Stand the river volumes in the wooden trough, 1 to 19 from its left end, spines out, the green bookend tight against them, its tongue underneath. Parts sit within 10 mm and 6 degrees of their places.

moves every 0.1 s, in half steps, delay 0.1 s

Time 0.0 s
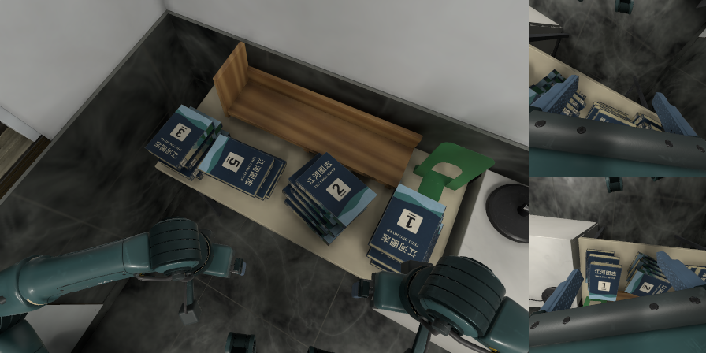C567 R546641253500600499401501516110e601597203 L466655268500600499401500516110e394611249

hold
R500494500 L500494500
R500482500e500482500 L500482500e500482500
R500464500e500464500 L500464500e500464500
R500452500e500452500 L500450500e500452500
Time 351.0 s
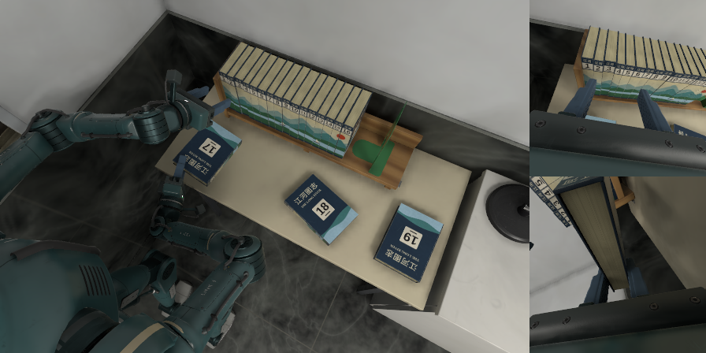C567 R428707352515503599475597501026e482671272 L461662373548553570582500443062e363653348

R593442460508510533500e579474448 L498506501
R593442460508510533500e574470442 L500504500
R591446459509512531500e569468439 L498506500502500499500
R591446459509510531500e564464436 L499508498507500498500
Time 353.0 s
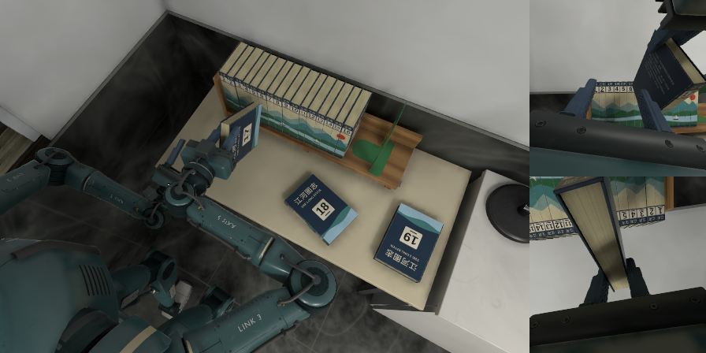C567 R467655352538525589408499539026e507648264 L442678342552455573585521452062e349678333

R454462544508510533500e450504560 L488494481521500491500
R470474528507506520500e468502535 L509478506514500495500
R486488513504502509500e486500515 L513478514507500498500
hold
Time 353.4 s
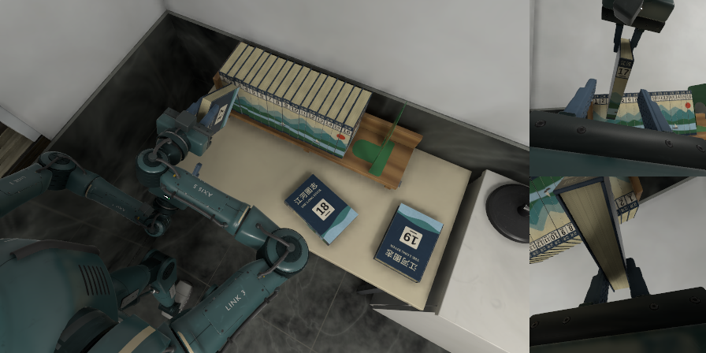C567 R459649360538530588413479545026e500649273 L440677339550443566586523455062e350678333

R498496500502500500500 L500498500
hold
R500498498
hold
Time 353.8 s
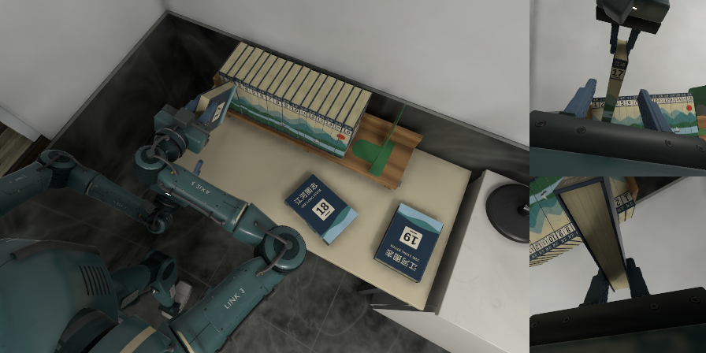C567 R458648361538530588414477545026e499649273 L440676340549442565586523455062e350678333

L508490510
L520472528498500500500
L529460540e515476522
L529462540498502500500
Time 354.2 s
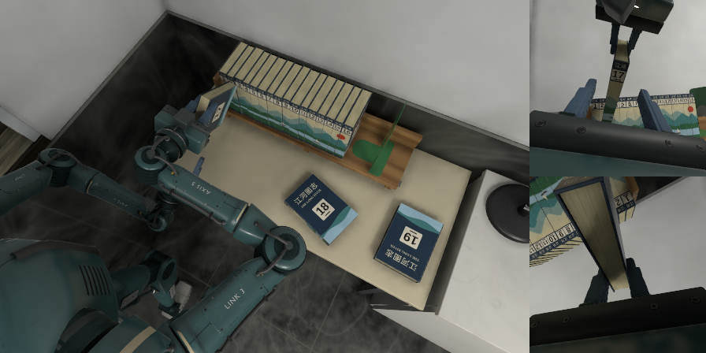C567 R458648361538530588414477545026e499649273 L442673342549443565586523455062e351677334

L528466538
L526468535
L520474528
L511488513
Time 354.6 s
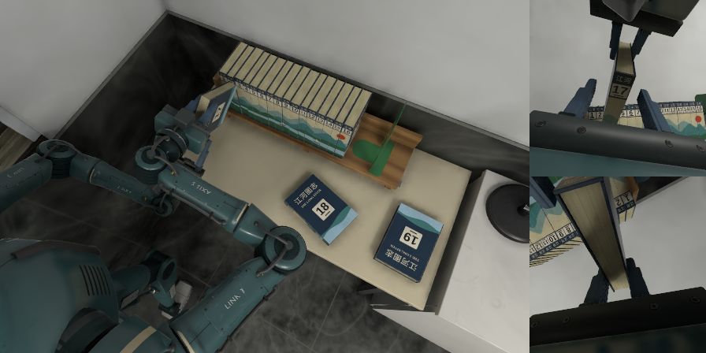C567 R458648361538530588414477545026e499649273 L449665351550443565586522454062e354671338

hold
hold
L498500500500500500460
L498500500500500500460
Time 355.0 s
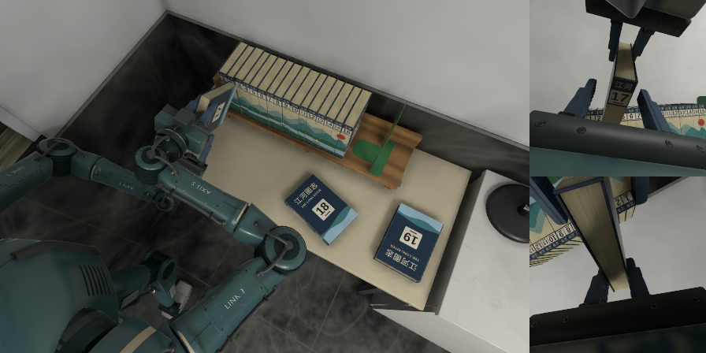C567 R458648361538530588414477545026e499649273 L450664352550443565586522454061e355671339

L498500500500500500460
L500500500500500500460
L500498500500500500460
hold
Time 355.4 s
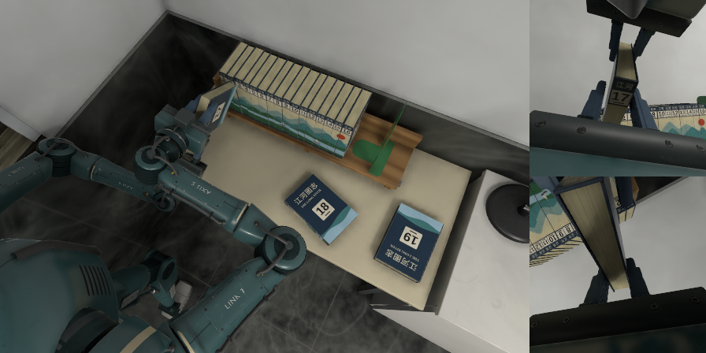C567 R458648361538530588414477545026e499649273 L449664352550443565586522454026e355671339

R500498500502500499500
hold
hold
hold
R502500499500500498512
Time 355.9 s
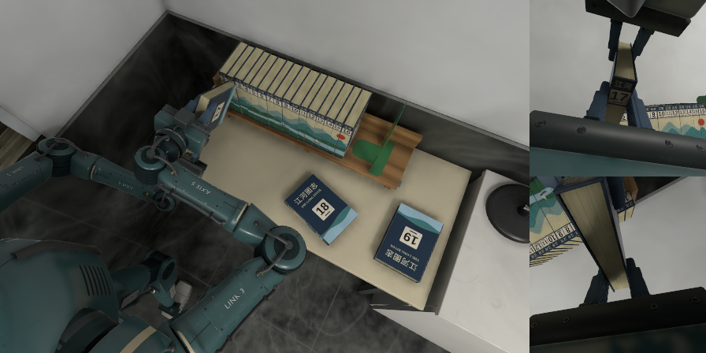C567 R458648361537530588414477545026e499649273 L449664352550443565586522454025e354671339

hold
hold
R498500500 L500496498
R495492488500500500524
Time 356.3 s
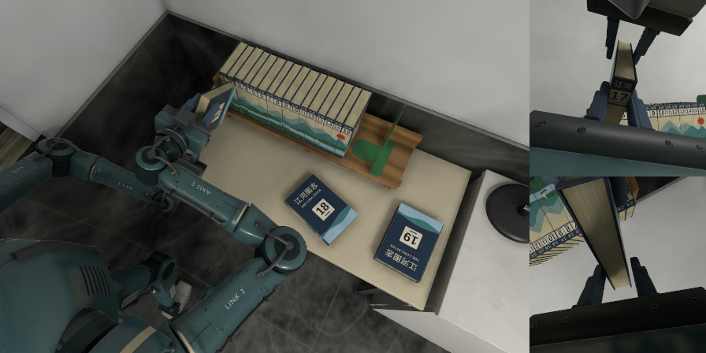C567 R459648361538530588414477545038e499649273 L449665352550444566586522453025e354671339

R489478470
R485464455
R484460449e503484503
R505480454494496490500e522480485 L497510503496498499500
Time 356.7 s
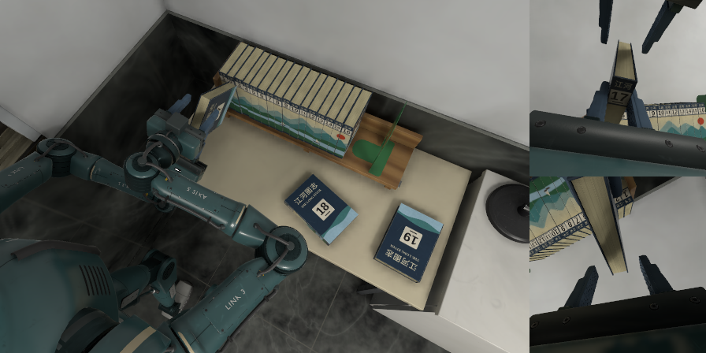C567 R456642353537530588413477545062e500647273 L449665352550444566586522453025e354671339

R546512464487488470500e552476449 L494536509485498502500
R577540472480482456500 L493556513478498507500
R587548473477482451500 L492560515476498506500
R582552471477480451500 L492554516472496505500
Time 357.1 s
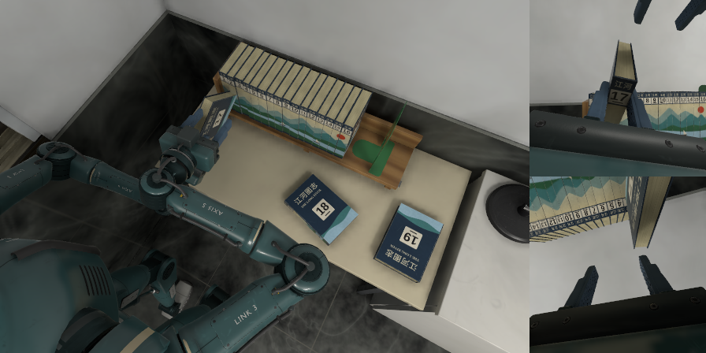C567 R469648346536530588407507536062e512643259 L448675354551457574586518452025e352674336

R575558472477480451500e547478411 L496544517469496507500e493504496
R567568473477480451500 L505524522467498508500
R558576473478480449500 L512502526465496508500
R548586473476480449500 L517484529461494509500
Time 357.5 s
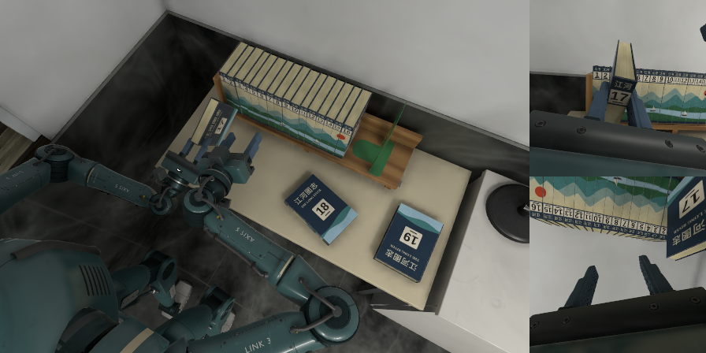C567 R481659341535531589411540521062e519640246 L448681358551478583586512450025e351675336

R536594470477482451500e509506457 L524468529458496510500
R525598467477482451500e506506468 L527460525459496508500
R512594462477482451500 L528462519466496506500
R496584451477482453500 L527472507474498506500
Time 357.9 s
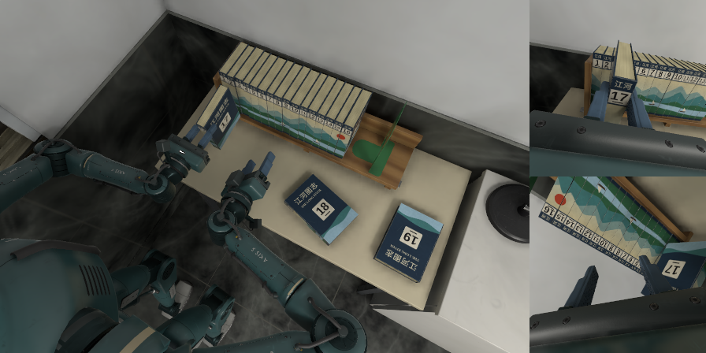C567 R488679335534533588430571500062e521641236 L453676364549509587587504451025e354672338

R476576440478482455500 L527482499483500504500
R459566432478482455500 L526492488491500502500
R446558427480482456500e491528504 L525502482498498500500
R439556423480482456500e487532511 L527506476
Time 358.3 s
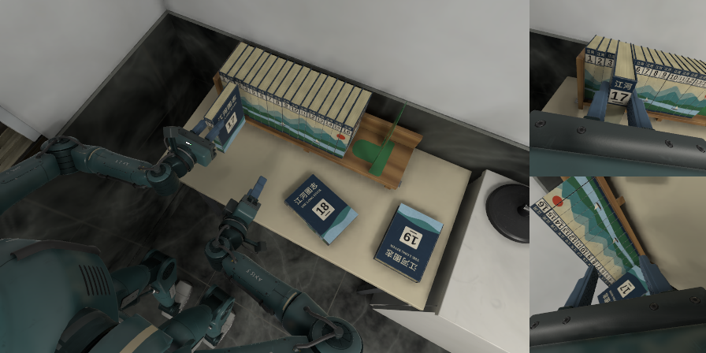C567 R481695320534536587462590478062e520647233 L459673362547521585587500451025e362670338

R438554420480482456500e482540514 L527506476
R452542438484486465500e484534513 L521504481
R475520469492494483500
hold
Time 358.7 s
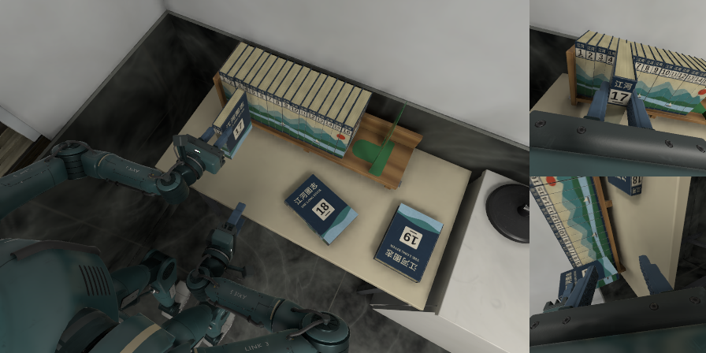C567 R472704307534537587487593466062e517653235 L464675358547521586588500452025e367671336

R500500500500500500500
hold
hold
hold
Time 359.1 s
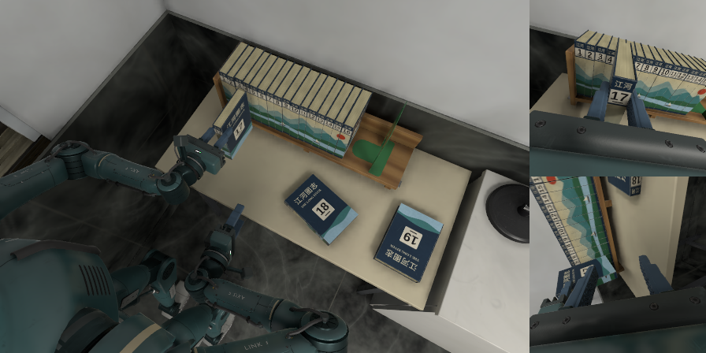C567 R472704308534537587487593466062e517653235 L464675359547521586588500452025e367671336

hold
L500496498
hold
hold
L498496500
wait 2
B500498500
L500498500 B500495500
R500498500 B500492500
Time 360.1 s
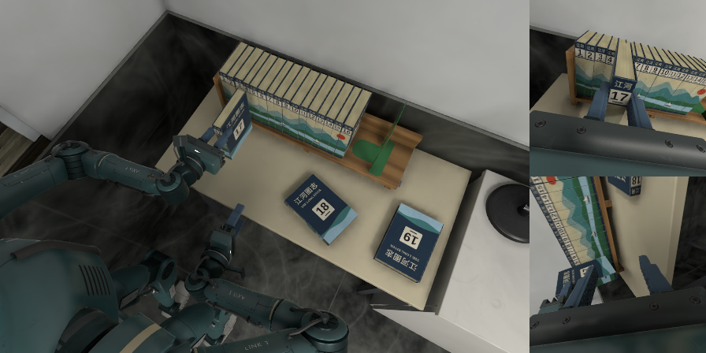C567 R472704307534537587487593466062e518653235 L464675358547521586588500452025e368671336

B500489500
B500486500
B500482500
B500479500
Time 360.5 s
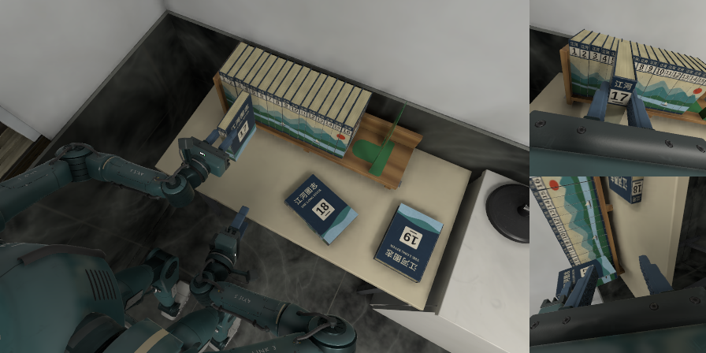C567 R476703305534537587487593466062e523653232 L468675356547521586588500452025e373671333

B500476500
B500474500
B500472500
B500470500
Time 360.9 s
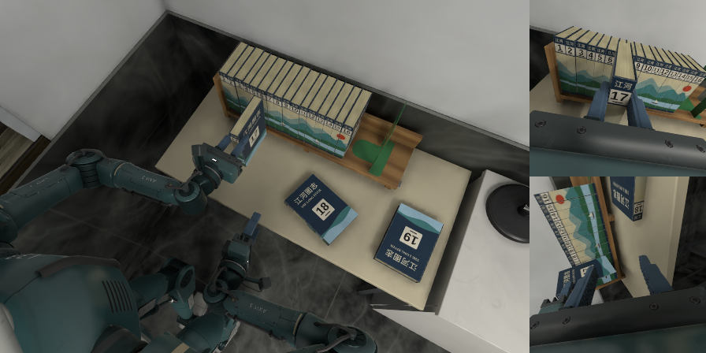C567 R484703301534537587487593466062e529653228 L476675352547521586588500452025e379671329

B500467500
B500465500
B499463500
B499462500
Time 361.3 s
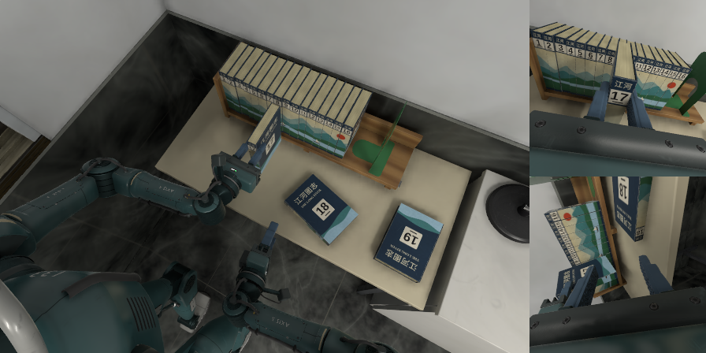C567 R496703294534537587487593466062e541653221 L488675345547521586588500452025e391671322

B500461500
B500460499
B500459499
B500459500
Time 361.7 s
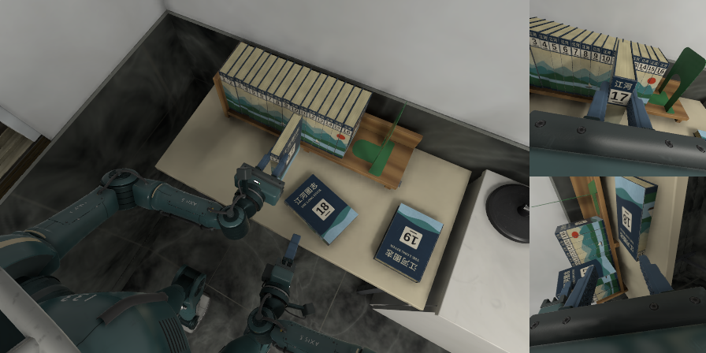C567 R512703285534537587487593466062e559653211 L504675336547521585587500452025e409671312

B500459500
B500459500
B500459500
B500460500
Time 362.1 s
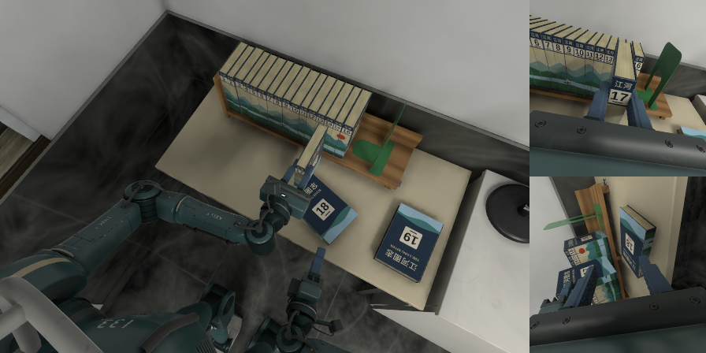C567 R527703276534537587487593466062e574653203 L519675327547521585587500452025e424671304

B500461500
B500463500
B499464500
B499465500
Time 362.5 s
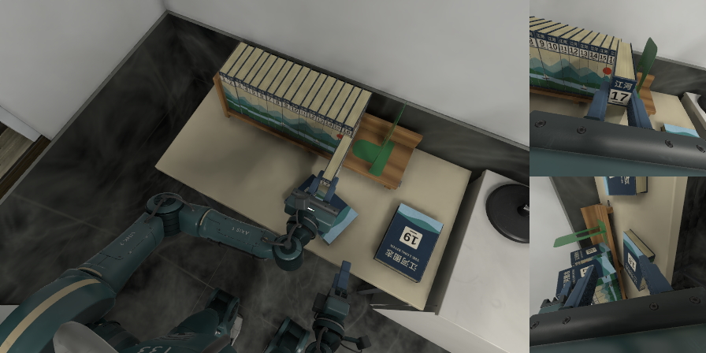C567 R541703268534537587487593466062e588653195 L533675319547521585587500452025e438671296

B500467500
B500470500
B500473500
R498500500 B500475500
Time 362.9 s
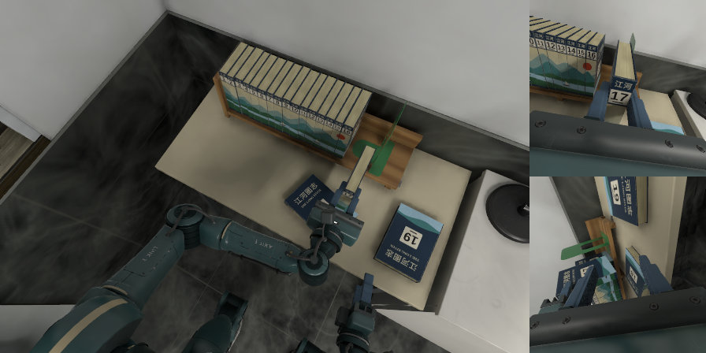C567 R552703262534537587487593466062e599653188 L544675313547521585587500452025e449671290

B500477500
B500480499
B500483499
B500487500
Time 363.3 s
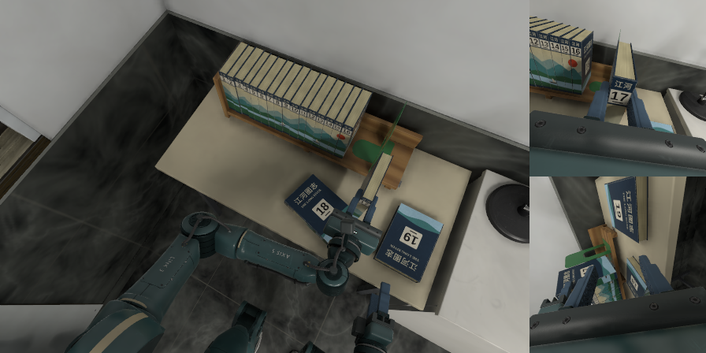C567 R560703257534537587487593466062e606653184 L552675308547521585587500451025e456671285

B500490501
B500493500
hold
hold
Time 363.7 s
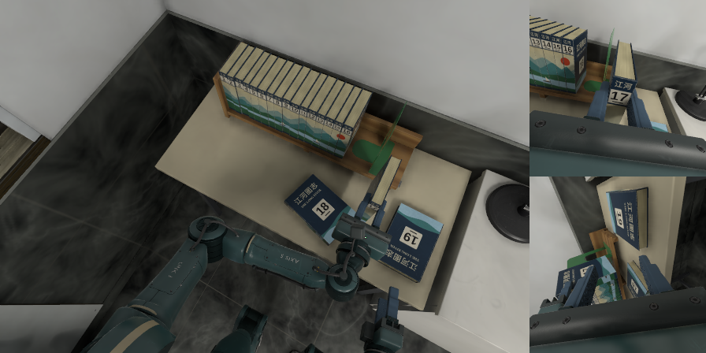C567 R563703255534537587487593466062e609653182 L556675306547521585587500451025e459671284

hold
R504500540 L476468523500500500500
R510498581 L454436544
R513496604e489490561 L444422560502500499500
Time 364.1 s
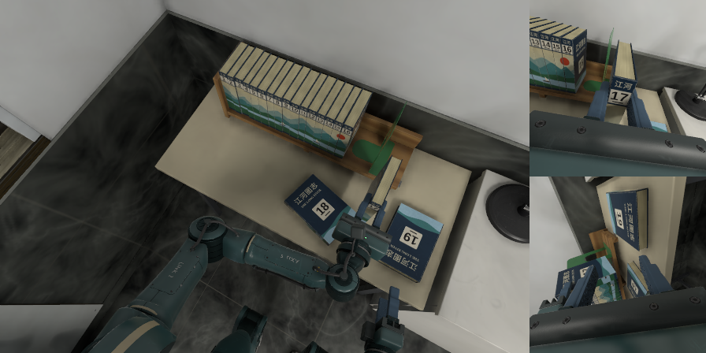C567 R564704258534537587487593466062e609653184 L554673307547522585587500451025e458670285

R511498602e486488563 L452436558
R511498602498500501500 L468456560503500497500
R511498594 L486484564
R506498559 L507518570502500499500
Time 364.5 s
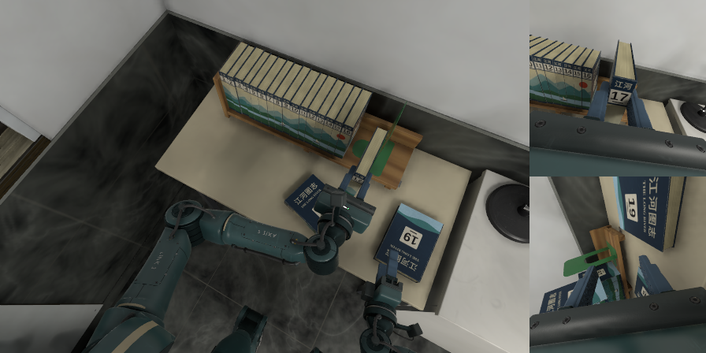C567 R566703282534537586486593465062e605651199 L544660321548522585587500451025e446663292

R503498521500500500500 L525542572
L534558570
L534566570
L519568571
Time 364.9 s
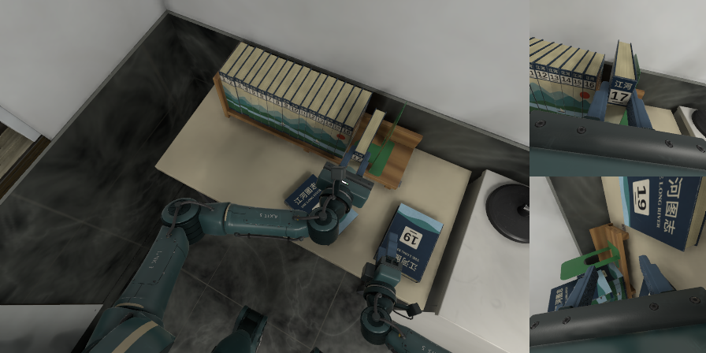C567 R567703287534538586486593465062e604651200 L549669337548521585587500451025e449663292

L505560563
L497536538
L499512512
hold
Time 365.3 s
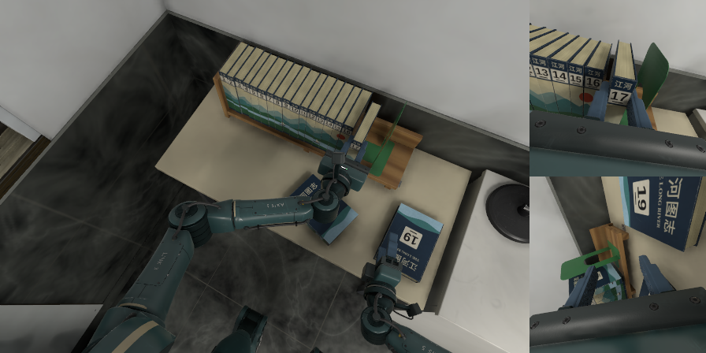C567 R567703287534538586486593465062e604651200 L551680348548521585587500451025e450664291

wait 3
L500498498
hold
L500498498
hold
hold
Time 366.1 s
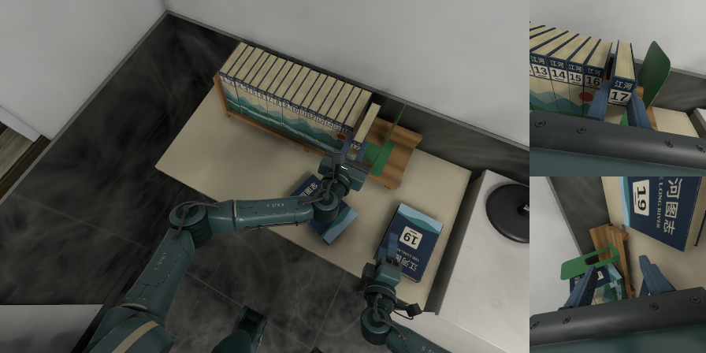C567 R567703287534538586486593465062e604651200 L551680347548521585587500451025e450664291

L497506505504500501500
L493514513506500501500
L490520516505500503500
L490518514
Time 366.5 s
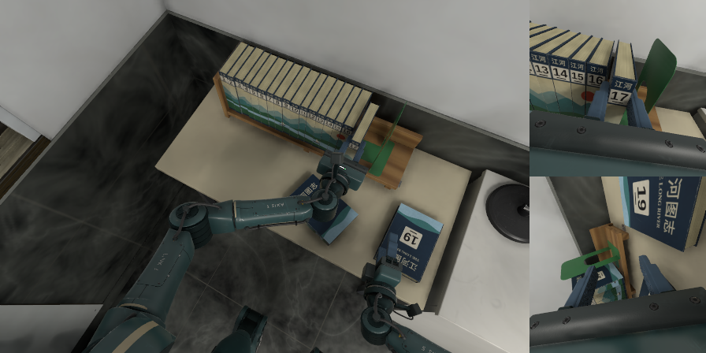C567 R567703287534538586486593465062e604651200 L550682349548520585587502451025e450665291

L492516508502500499500
L495514505500498498500
L498508501
hold
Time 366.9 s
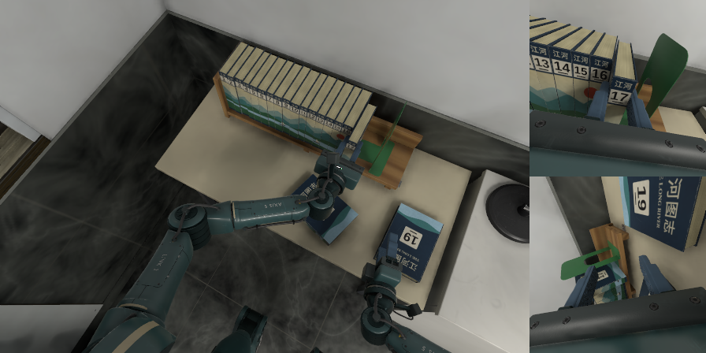C567 R567703287534537586486593465062e604651200 L550685350549520585587500450025e449666290

hold
L498506501500498502512
hold
hold
hold
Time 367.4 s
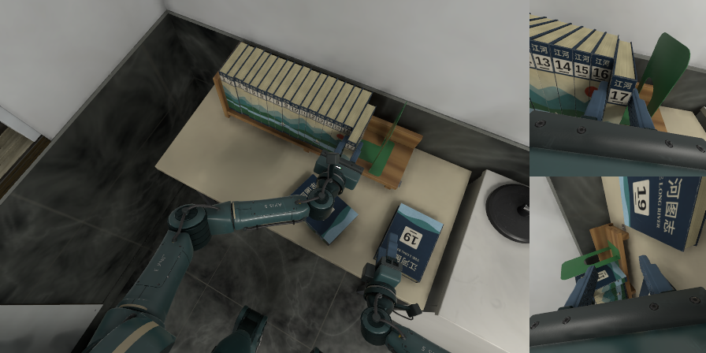C567 R567703287534537586486593465062e604651200 L549686351548520585587500451038e449666290

L491496479
L475492444
L478498433
L509508449
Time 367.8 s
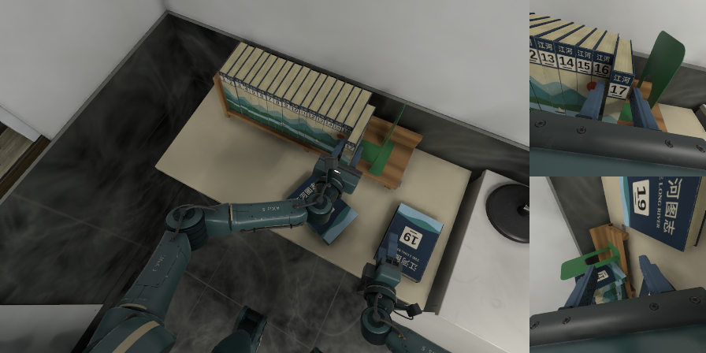C567 R567703287534538586486593465062e604651200 L547685345548520585587501451037e446667290

L535512492
L545508540
L538502563
L528500554
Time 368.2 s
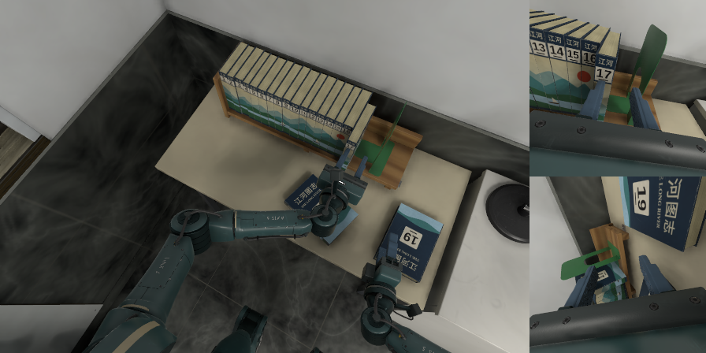C567 R567703287534537586486593465062e604651200 L552686343548520585587501451037e451668288

L515500531498500500500
L505498512
hold
hold
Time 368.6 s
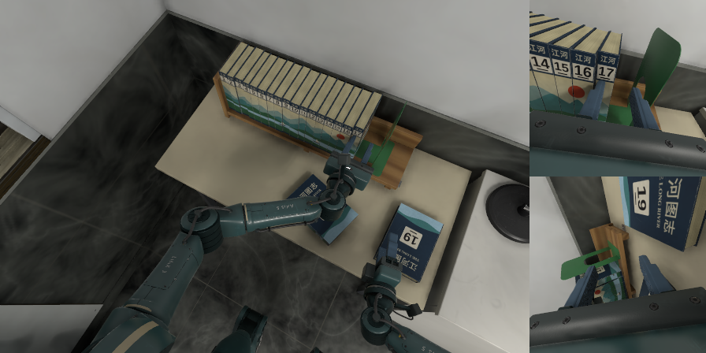C567 R567703287534537586486593465062e604651200 L555686350548520585587500451037e456666288

hold
hold
L501502502
hold
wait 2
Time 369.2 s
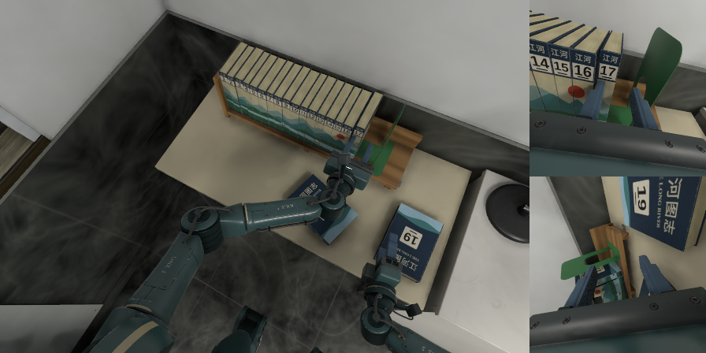C567 R567703287534537586486593465062e604651200 L555687351548520585587500451037e456666288

L485484469
R493500504 L468468438
R464502522498496500500 L457458431
R434506541498492501500e463512557 L456454447
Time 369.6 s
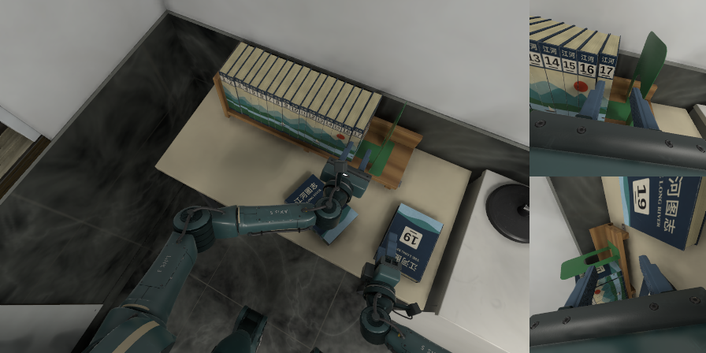C567 R566703288534538586486593465062e604651200 L551682342548521585587500451037e452667289

R418506554498490501500e452514566 L452452471
R414506555498490501500e448514565 L444446492
R413506552496490501500e443516562 L439440513
R414506553496490501500e442512558 L442442527
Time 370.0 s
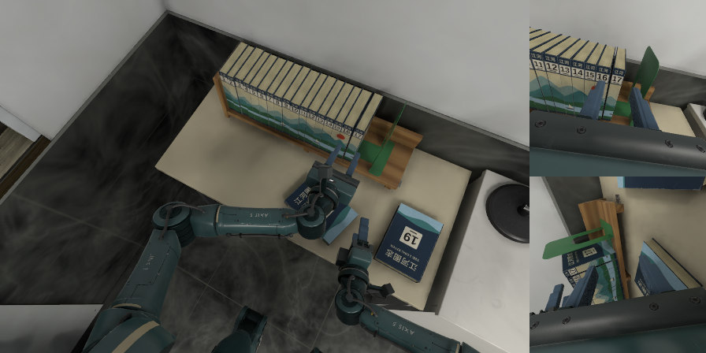C567 R549705298527539588488592462062e595654213 L541672337548521585587500451037e441665291

R414506555498490501500e439510555 L462462521
R414506555498490501500e435510552 L485486509
R413506552498488501500e434508547
R420504548498490500500e436506542
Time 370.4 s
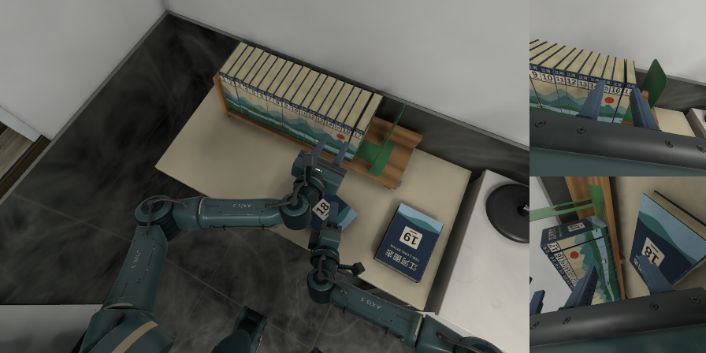C567 R531706310521541589490591460062e582657224 L534666341548521585587500451037e433661294

R449504530498494500500
hold
R500500500
hold
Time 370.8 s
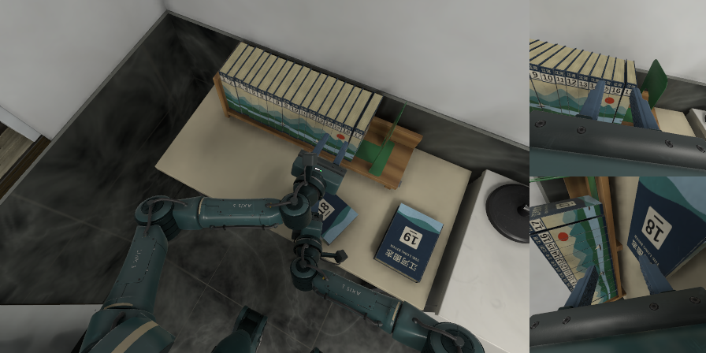C567 R522707315518542589492591459062e573658230 L534666341548521585587500451037e433661294

hold
hold
R515530514500496502500
R527556523
R524560518 L500500500
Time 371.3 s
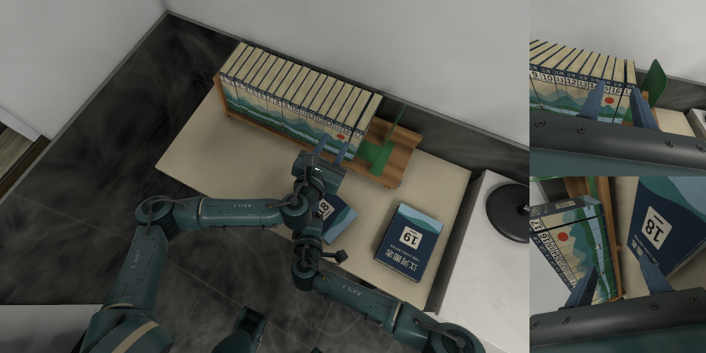C567 R523708316517542589492591458062e573658229 L534666341548521585587500451037e433661294

R507540506500498500500
R500522500 L498498500502500499500
L500500500
L502502500500500500500
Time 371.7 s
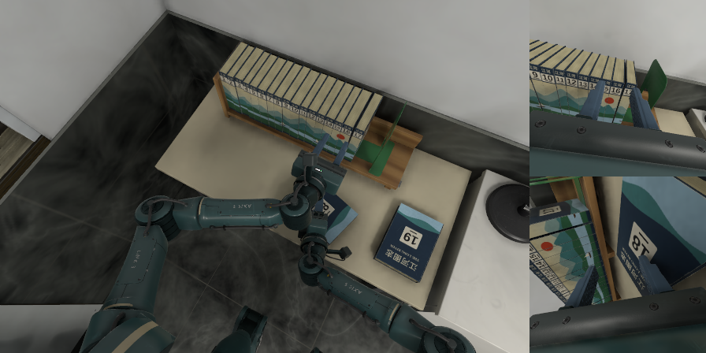C567 R526717318515542589493591459061e572662228 L534665340548520585587500451037e433661293

hold
L500500502
R497508497
R479508478
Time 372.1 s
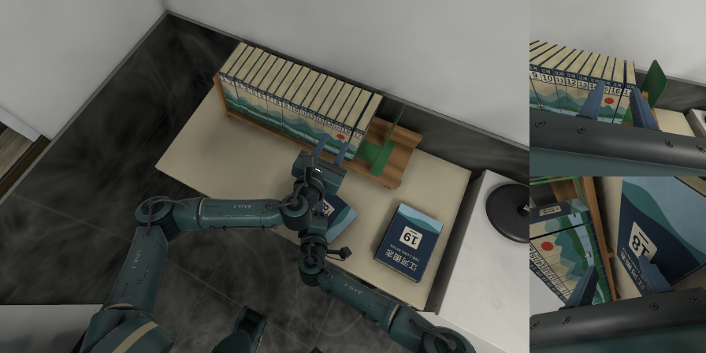C567 R526717318516542589493591459061e572662228 L534666341548520585587500451037e433661293

R457508458e490512498
R444508445e486514499
R442508444e480518499 L500500500
R442508444e478520497
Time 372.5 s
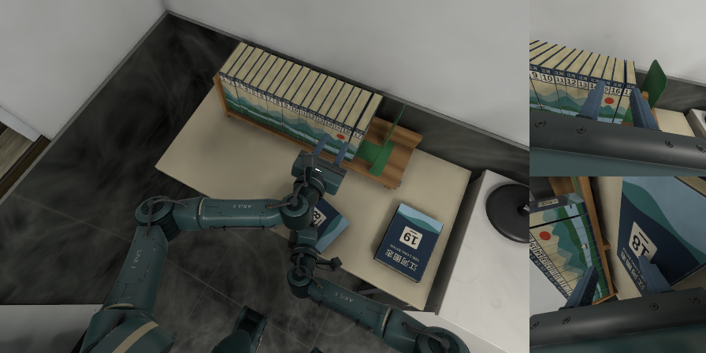C567 R517717309516542590493591459061e569664228 L534666341548520585587500451037e433661293

R445506447e478520497
R464490464e489506501
R485474478
R501472465
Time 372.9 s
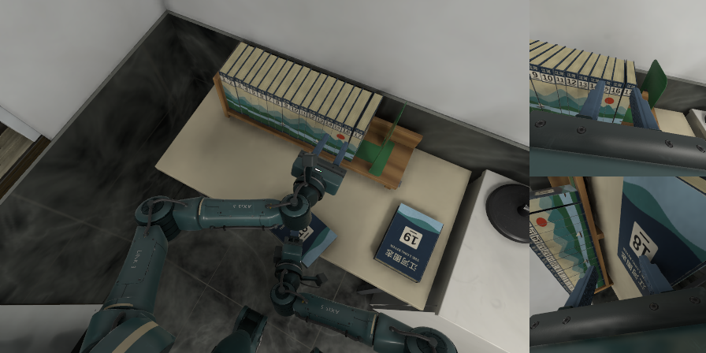C567 R509715302516542589493591458062e567667227 L534666341548520585587500451037e433661293

R504486435
R505496417
R505498415e523512475
R505500415e520512476
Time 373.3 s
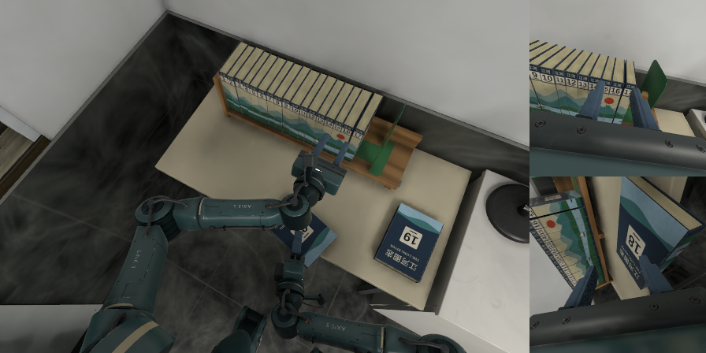C567 R510712286515543589492590458062e573668223 L534666341548520585587500451037e433661293

R504498420e516514477
R503500447e510512484
hold
hold
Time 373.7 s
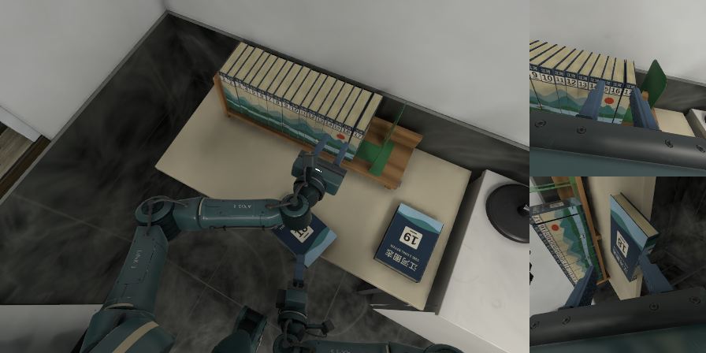C567 R511712275515543589492590458062e575670220 L534666341548520585587500451037e433661293

hold
R499520498513500497500
R500538494526500496500
R501548490530500495500
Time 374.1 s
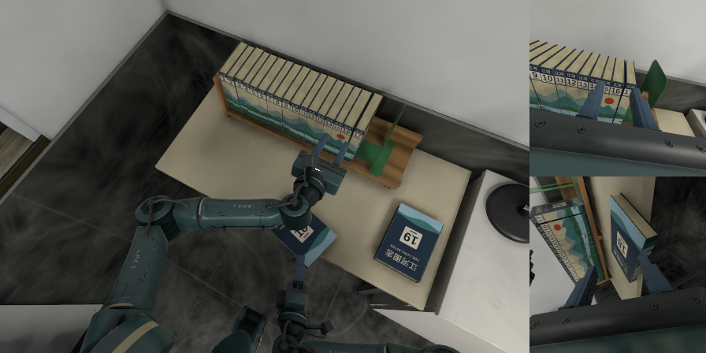C567 R511716274516535592494594466062e573673218 L534666341548520585587500451037e433661293

R501546490531498493500e474542473
R499548487531498493500e471548462
R499544489528498495500e472548456
R501528511517500496500e481532468
